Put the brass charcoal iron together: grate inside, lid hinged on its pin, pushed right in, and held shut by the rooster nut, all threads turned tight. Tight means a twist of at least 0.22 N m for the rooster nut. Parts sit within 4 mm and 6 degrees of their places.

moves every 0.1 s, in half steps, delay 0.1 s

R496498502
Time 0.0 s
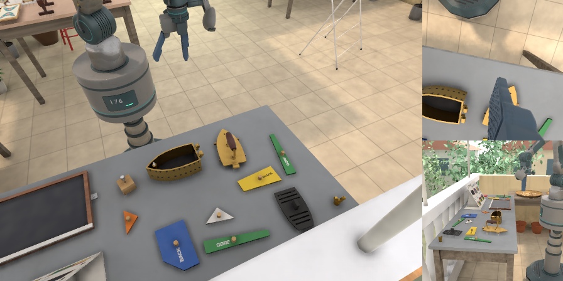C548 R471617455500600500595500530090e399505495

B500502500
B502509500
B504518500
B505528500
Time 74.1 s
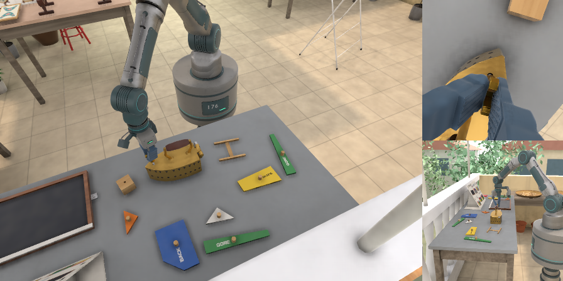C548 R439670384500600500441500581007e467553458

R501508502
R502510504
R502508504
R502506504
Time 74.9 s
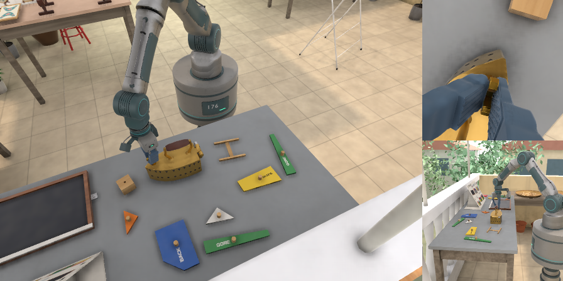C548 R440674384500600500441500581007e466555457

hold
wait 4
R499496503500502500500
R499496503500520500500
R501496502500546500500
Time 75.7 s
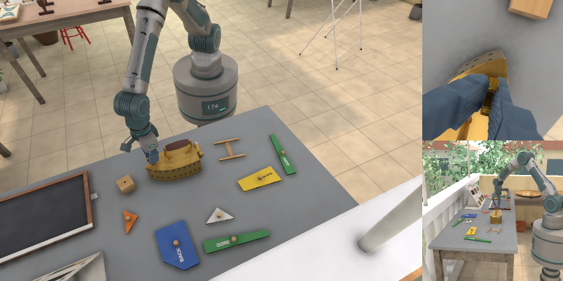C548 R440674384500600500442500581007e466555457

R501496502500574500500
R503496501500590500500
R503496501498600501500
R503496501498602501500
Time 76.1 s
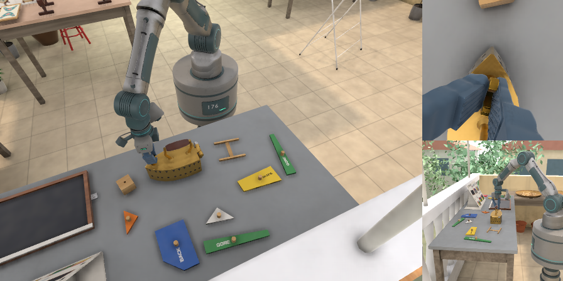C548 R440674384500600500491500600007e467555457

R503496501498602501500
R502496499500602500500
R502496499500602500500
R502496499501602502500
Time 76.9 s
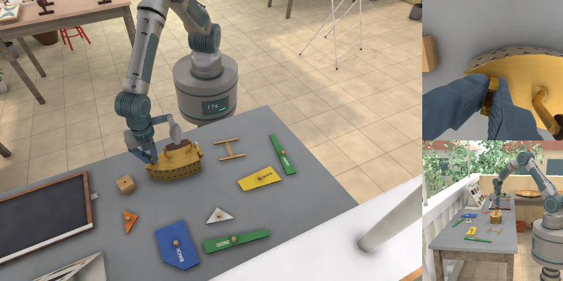C548 R441674383501600500597499522007e467555456

R499496498498602501500
R498496496498600501500
R498496496498600501500
R496496497498600501500
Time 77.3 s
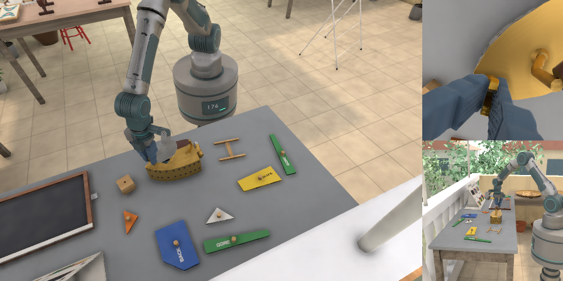C548 R441674382500600499588500453007e467555456

R497496499498602501500
R496496500499602503500
R496496500499600503500
R496494502499600503500
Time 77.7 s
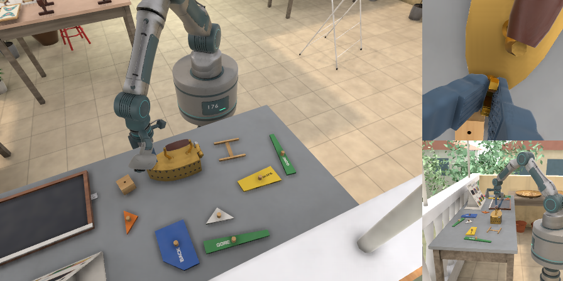C548 R440674382500600499535500406007e467556456

R495494503499600503500
R496496505501600502500
R496496505501600502500
R497496506500600500500
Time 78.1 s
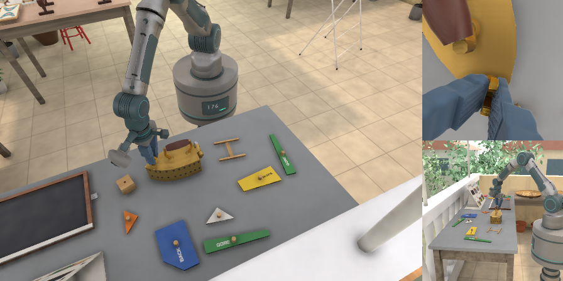C548 R439674382500600500465500406007e466556456

R498496505500600500500
R499496507500600500500
R499496507500600500500
R499496507500598500516
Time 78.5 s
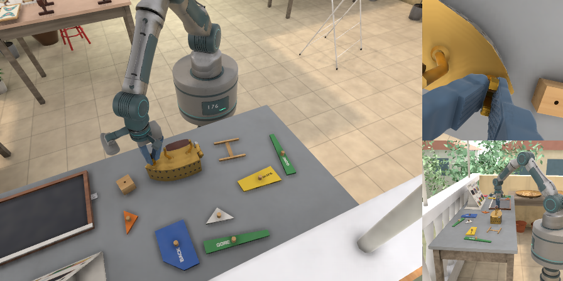C548 R439674383500600499412499452007e466555456

R501496506499588498500
R501496506499570498500
R503496505500540500500
hold
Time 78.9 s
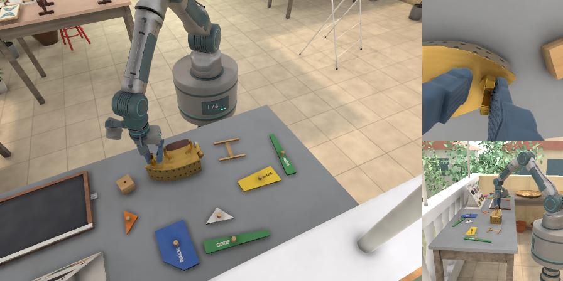C548 R439674383500600499400500508023e466555457

hold
hold
hold
hold
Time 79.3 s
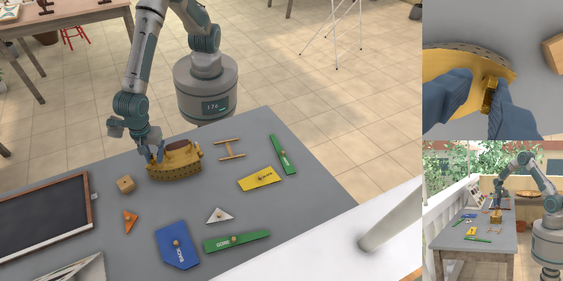C548 R439674383500600499400500510023e466555457

R496482500500486500500
R488468499502470499506
R487458496502442499500
R492460493500418500500
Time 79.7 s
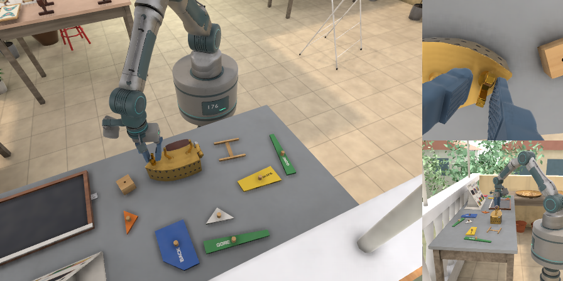C548 R437670383500600500400500495024e466554458

R502468490499398498500
R508480489499386498500
R512492492500380500500
R512496494498378501500
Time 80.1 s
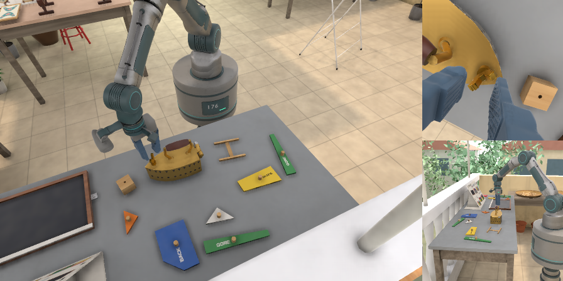C548 R438665381501600500430501429029e466554458

R515498499497378499500
R516496501499378498500
R515496503499378498500
R515496503500378500500
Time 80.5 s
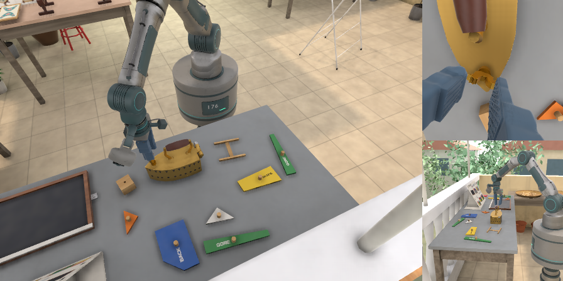C548 R440665380500600500509500400029e468554458

R514498509499380498500
R513496511499380498500
R510496515499378498500
R508496516499378498500
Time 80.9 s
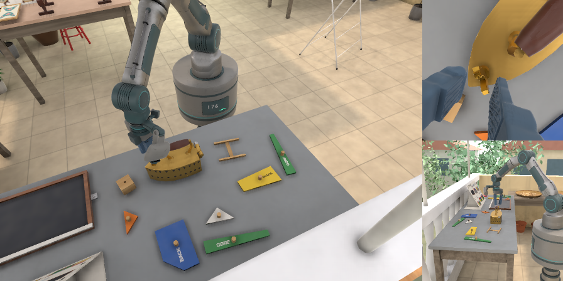C548 R443665381500600500582500442029e469553459

R505498518500378500500
R500498518500380500500
R498498517499380498500
R495496516499378498500
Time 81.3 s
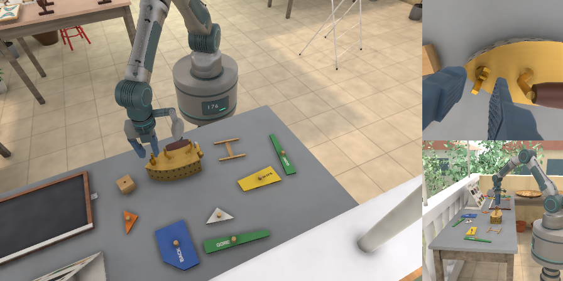C548 R443665384500600500597500525029e470551461

R492496515500378500500
R491496514500378500500
R488498508500380500500
R488498506500380500500
